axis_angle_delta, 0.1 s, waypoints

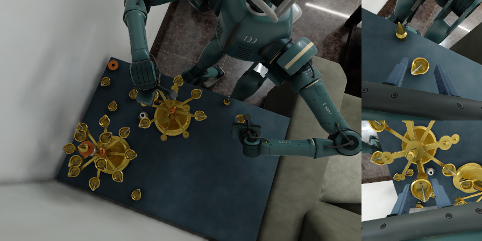R 498 -31 294, 0 0 -100, 84 55 0, 40. L 255 247 71, -48 -43 -77, -66 75 -1, 54. Base. Camera 596 225 1120, -13 -15 -98, -74 68 0

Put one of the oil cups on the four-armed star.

right position: 0.1 0.0 -0.3; rotation: 0.00 -0.36 -0.93 0.3; gripper: 3.0
left position: 0.0 0.0 -0.2; rotation: 0.64 -0.69 -0.35 0.3
base: 0.0 0.0 0.0
